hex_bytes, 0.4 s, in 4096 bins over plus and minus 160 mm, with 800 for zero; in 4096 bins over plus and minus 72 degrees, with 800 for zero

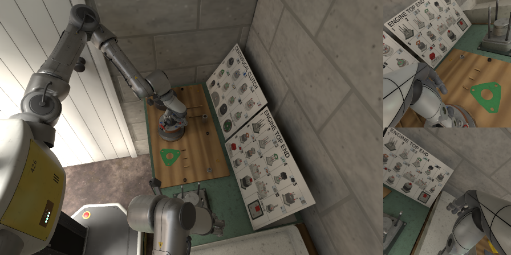R 30 730 168, 0 100 0, 100 0 7, 104, tips 9 -10 133, 25 112 135, 7 113 135, -11 113 131. L -61 903 650, -19 98 -8, -95 -16 27, 17, tips 16 -27 122, 17 -74 124, 7 -47 80, -11 -43 71. Base. Camera 1041, 2 82 57, 100 -2 0

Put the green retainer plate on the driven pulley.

804802801800800800000800800800800800800800800800800800800AE687FB7A8848369D9C4F800800800800800800800800800800800800800800800
